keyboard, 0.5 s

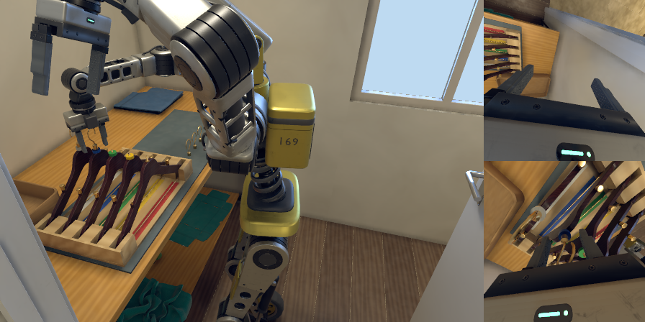R -458 553 913, 0 100 0, 76 0 66, 55. L -276 208 524, -22 92 -33, -21 -37 -90, 110. Base. Camera 1166, 0 56 83, 100 0 0

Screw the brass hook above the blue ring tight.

R> q64
